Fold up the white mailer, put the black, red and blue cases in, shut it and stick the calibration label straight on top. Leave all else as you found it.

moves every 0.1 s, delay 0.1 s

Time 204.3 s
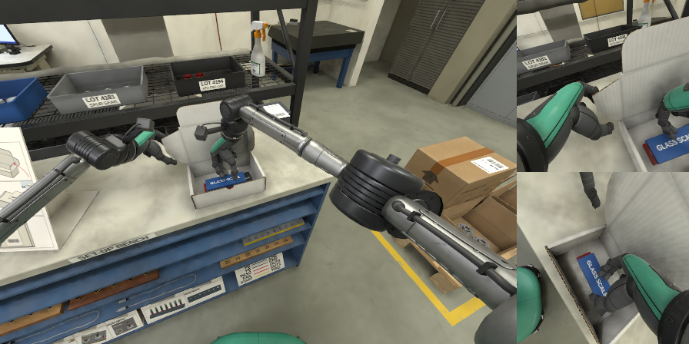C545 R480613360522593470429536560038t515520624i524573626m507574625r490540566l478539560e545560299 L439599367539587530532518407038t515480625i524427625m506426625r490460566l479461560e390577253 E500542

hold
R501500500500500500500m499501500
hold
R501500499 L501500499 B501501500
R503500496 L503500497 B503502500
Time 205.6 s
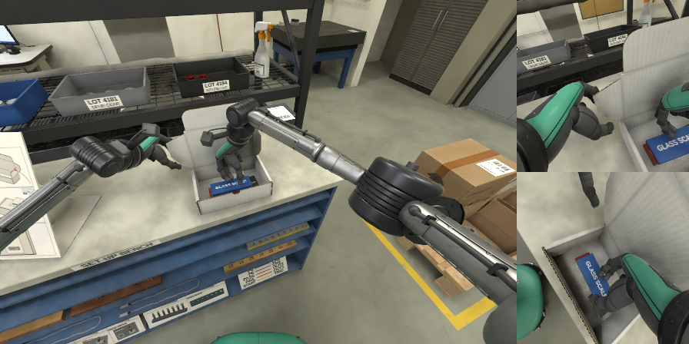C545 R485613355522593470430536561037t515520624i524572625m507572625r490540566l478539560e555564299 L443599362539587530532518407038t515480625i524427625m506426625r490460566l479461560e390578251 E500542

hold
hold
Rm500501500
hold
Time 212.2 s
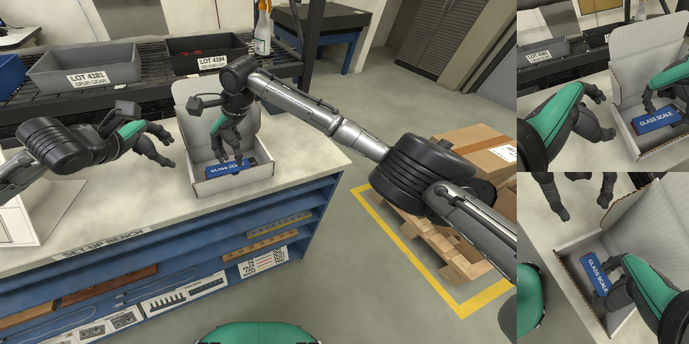C547 R486593346521594474431533564053t515520624i526587626m507590628r490541566l479539560e563558299 L447585343541587527533513406061t515491625i523415625m507415625r490460566l479461560e383567242 E500542

R508480479516508510500m499486497 L472490529485500492500
R505485480515509509500 L478493545485500492500
R502493479514511508500m500497499 L484495553484500493500
R499499477514512508500 L486495554484500493500
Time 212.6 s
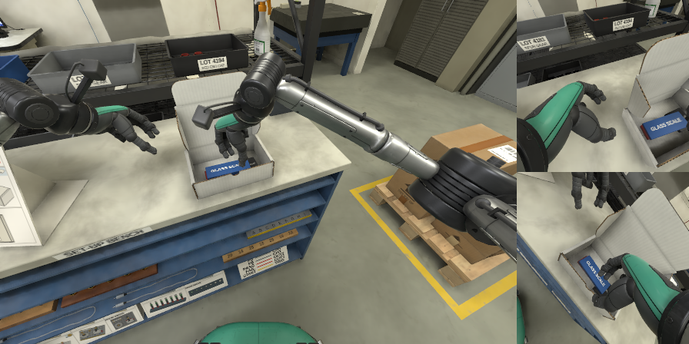C547 R489585339506600495436508576039t515520624i524574625m506574625r490541566l479539560e578562295 L436580353550586510533492406061t515491625i523415625m507415625r490460566l479461560e384566252 E500542

R497502475514513508500 L492495552486500494500
R496504474513513508500 L501497547488499495500
R495505474513513508500 L521503535492499498500
R495506474513512508500 L539507523
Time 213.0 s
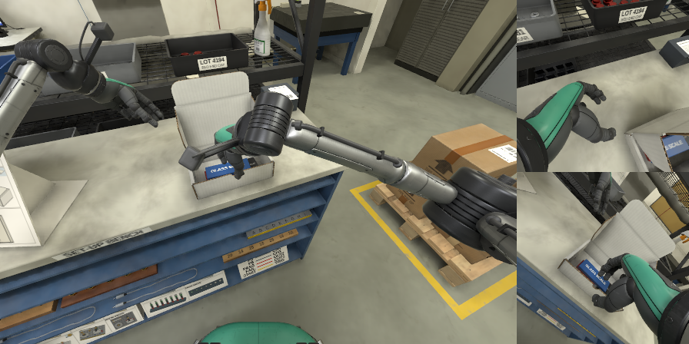C547 R488585330495599514451485586038t515521624i524574625m507574625r490541566l479539560e584567291 L433578372558581492530469410061t515491625i523415625m507415625r490460566l479461560e398565276 E500542

R495510478515511508500 L550510515499500502500
R496516483516509508500 L550508512500500502500
R497524491517506507500e505516487 L542507510500500502500
R498529498518503507500e509515486 L532506509
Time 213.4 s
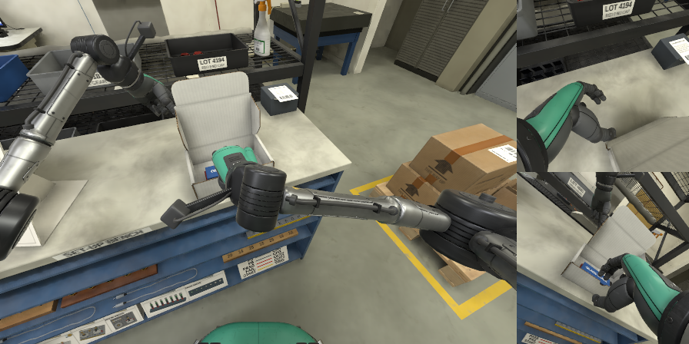C547 R486589322488593535468463587038t515521624i524574625m507574625r490541566l479539560e583575286 L450581380558581488530466411061t515491625i523415625m507415625r490460566l479461560e410565286 E500542

R499532502518501506500e510514485 L518504505
R499529502516500505500 L507502502
R499518501511499503500
hold
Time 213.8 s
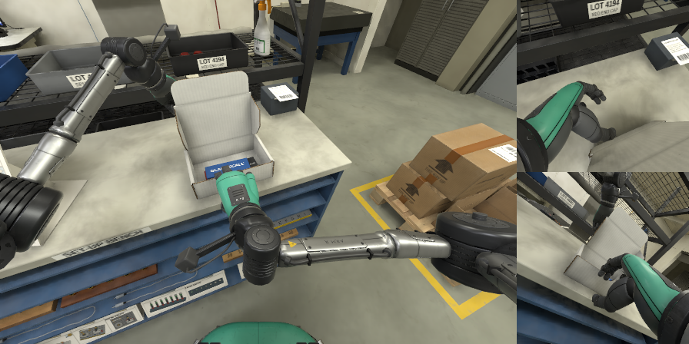C547 R485599323481581556475441576038t515520624i524574625m507574625r490541566l479539560e586581280 L459583382557582489531466411061t515491625i523415625m507415625r490460566l479461560e415565289 E500542

hold
hold
R499503506501500501500t500505500i500495500m500495500
R499505511503499501500t500510500i500489500m500489500 L501500499
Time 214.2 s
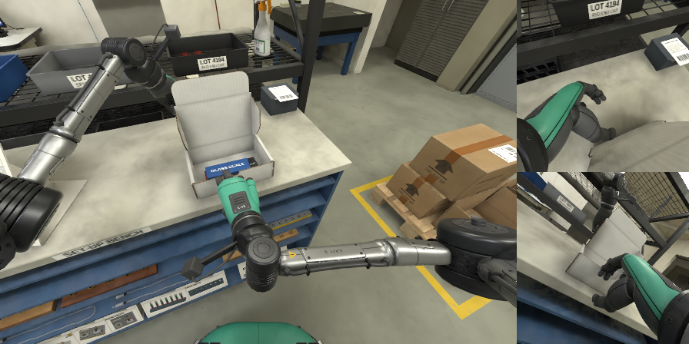C547 R485601323480578559475437574038t515520624i524574625m507574625r490541566l479539560e587581279 L459583382557581489531466411061t515491625i523415625m507415625r490460566l479461560e415565289 E500542

R499507514505499501500t500502500i500497500m500498500 L507500498
R499506514505499501500t501511498i499495499m499495499r500500498l500500499 L514500496500499501500
R499505509t500501500i500498500m500498500r500499500l499500500 L518500495
R500502504501499501500t500503500i500496500m500496500l500500501 L517500494500499500500
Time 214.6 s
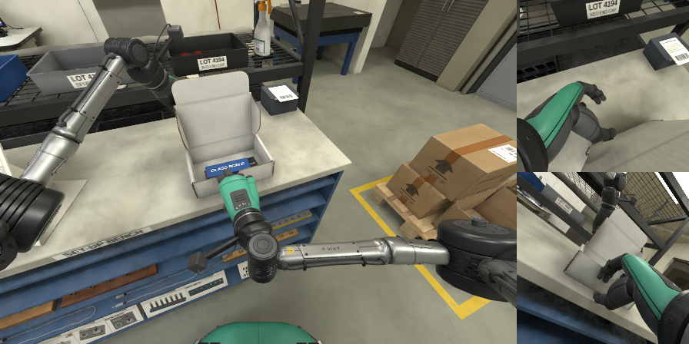C547 R484603327478575563475434570025t515526624i524567625m507567625r490541566l479539560e587582279 L461583382557581489531466411061t515491625i523415625m507415625r490460566l479461560e415565289 E500542

R500500500t499501501i500497501m500497501r500500501l500500501 L512502492498500499500
Rt501513496i499495498m500494498r500501498l501500499 L509504489495502498500
Rt502526490i498488496m499488495r500500497l501500497 L507506487493503498500
Rt500498501i501500501m500501501r499500500l501500500 L507507487492504497500
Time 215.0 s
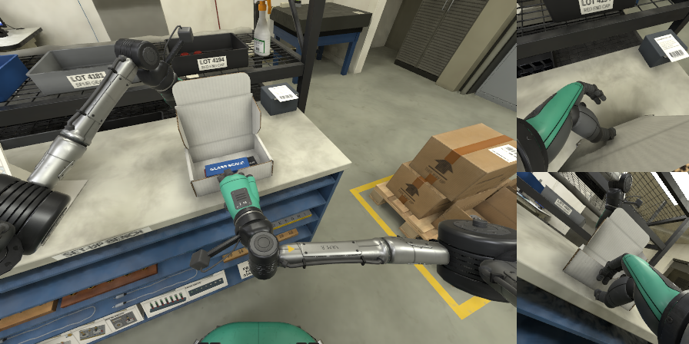C547 R484604329477573564475432569016t515531624i523563626m506562625r490540566l479539560e587582279 L466583379557581488532465412060t515490625i523415625m507415625r490460566l479461560e416567289 E500542

Ri501504502r500500502l500500501 L506509488492505497500t499502500
Rm501508504r500500502 L506511489491505497500
Rm501508502 L506512488490505498500
Rm501508502 L507512488488504497500t498505499
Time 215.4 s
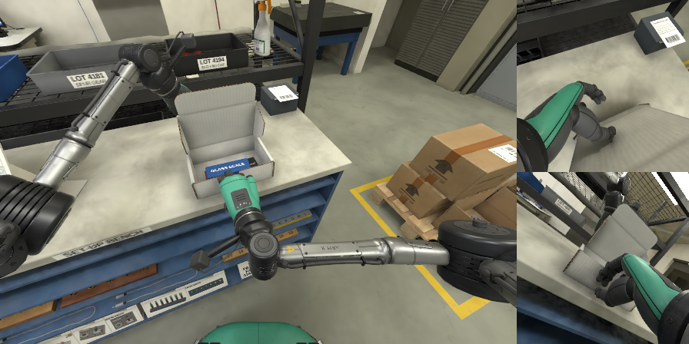C547 R484604329477573564475432569010t515534624i523561625m506558624r490540566l479539559e588582279 L469587374559576475524453415058t516488625i523415625m507415625r490460566l479461560e418567289 E500542

Rm501508502 L507513488488505497500
Rm500508502 L507513488488505498500t497506499
Rm500508502 L506513488492505499500t497506500
R500498500m500509503 L506512489496504500500t496507500
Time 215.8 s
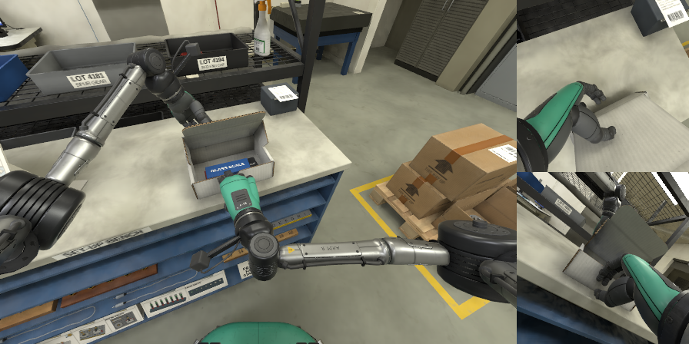C547 R484604329477574564475432569013t515532625i523562625m506559624r490540566l479539560e588582279 L472591369560568459517439423058t517488624i523415625m507415625r490460566l479461560e421567291 E500542

R502498493497500499500 L504508492499503500500
R506497484494500498500m501509503e504497500 L502504495t496506500
R509497474491500496500e506497499
R510497469488500495500m500500499e505498498 Lt498500501
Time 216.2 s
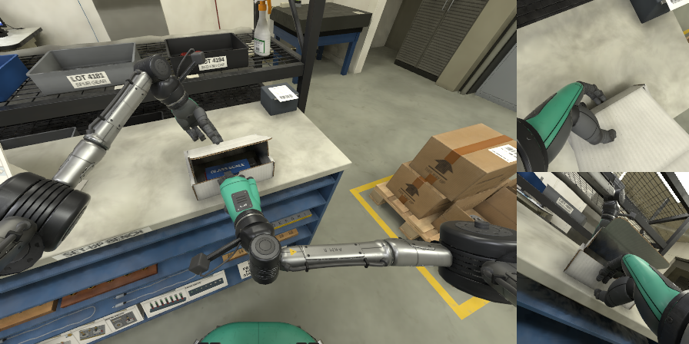C547 R485604327477575562475434571016t515532625i523562625m506565627r490540566l479539560e588582279 L473594366559566454514435425063t515493624i523415625m507415625r490460566l479461560e422568291 E500542

R506497468486501495500m499495498e500501499 Lt499497501
R503497471485501495500m499494498e495502502 L500501500t499496501
R501497474486500495500 L501504498505500501500t499495500
R501497479488500495500 L501508496510500502500t499494500
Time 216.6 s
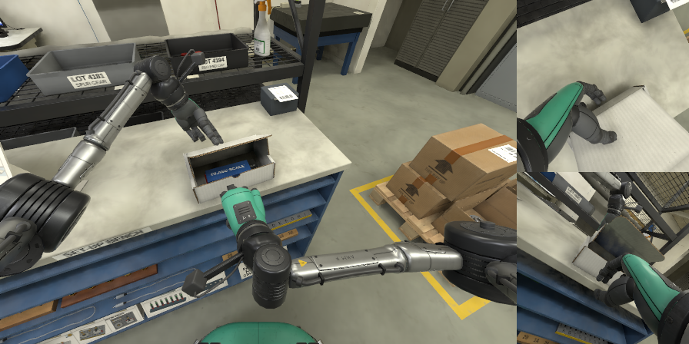C547 R488603313483587547471450582016t515532625i523562625m506564626r490540566l479539560e589581278 L473594365559566454514435425067t514497625i523415625m507415625r490460566l479461560e422568291 E500542

R500498487493500497500 L501511495513500502500t500492500
R500498495496500498500 L501513495512500502500t499491500
R499491501496500498500 L501514497509499502500t499490500e488509487
R499480504494500498500 L501514499t499490500
